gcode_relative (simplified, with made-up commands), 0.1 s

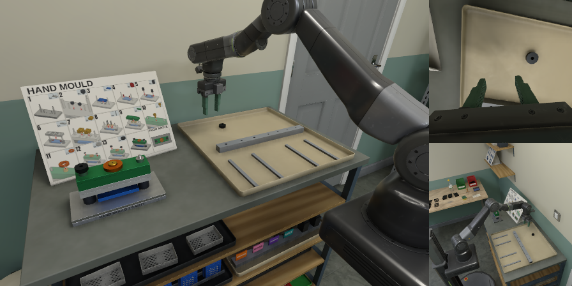R 757 127 116, 0 1 -100, 27 -96 -1, 52. Base. Camera -113 575 499, 77 -42 -48, -46 -89 3

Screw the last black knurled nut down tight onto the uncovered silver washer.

G91 G1 X9.5 Y-20.1 Z-5.7 A-0.2 B-0.3 C3.7 S52.0
